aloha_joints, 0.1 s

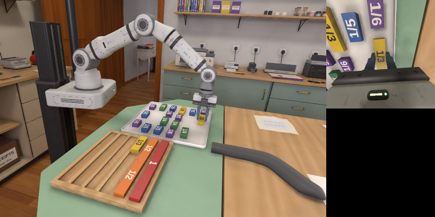R joints 14 56 71 0 53 88, 707 -166 884, -1 0 -100, 98 -22 -1, 29. Torso joints 544. Base. Camera 547 -1098 1295, -4 93 -37, 100 6 6
[0.250, 0.984, 1.245, -0.001, 0.921, 1.540, 0.26, 0.544, 0.000, 0.000, 0.000]

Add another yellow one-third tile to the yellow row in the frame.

[0.250, 0.956, 1.246, -0.001, 0.949, 1.540, 0.21, 0.544, 0.000, 0.000, 0.000]
